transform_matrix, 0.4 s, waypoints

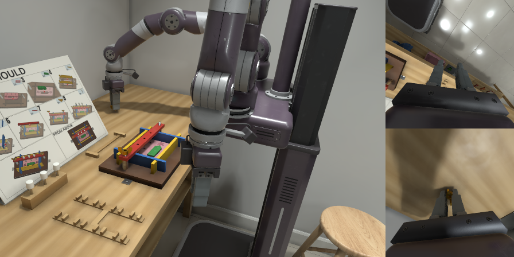R 589 -77 28, 0 0 -100, -79 62 0, 16. L 57 449 123, 0 1 -100, -40 91 0, 32. Base. Camera -49 912 494, 25 -87 -43, -94 -32 9
right matrix: -0.616 -0.788 -0.003 0.589 -0.788 0.616 -0.002 -0.077 0.004 0.001 -1.000 0.028; gripper: 0.016
left matrix: -0.915 -0.404 0.004 0.057 -0.404 0.915 0.006 0.449 -0.006 0.004 -1.000 0.123; gripper: 0.032
base: 0.000 0.000 0.000

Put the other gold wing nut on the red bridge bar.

right matrix: -0.595 -0.804 -0.004 0.585 -0.804 0.595 -0.005 -0.075 0.006 0.000 -1.000 0.033; gripper: 0.000
left matrix: -0.915 -0.404 0.005 0.057 -0.404 0.915 0.008 0.449 -0.008 0.005 -1.000 0.123
